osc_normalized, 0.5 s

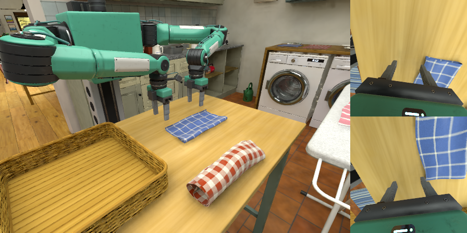R 441 27 47, 1 -1 -100, 100 -3 1, 66. L 450 234 47, 0 -1 -100, 100 -2 0, 65. Base. Camera 985 -371 380, -67 59 -46, 67 74 -3

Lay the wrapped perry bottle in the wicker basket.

[0.685, -0.122, 0.240, 0.180, -0.050, 0.037, -0.19, 0.231, -0.465, 0.154, 0.007, 0.010, 0.926, -0.18, 0.000, 0.000, 0.000]
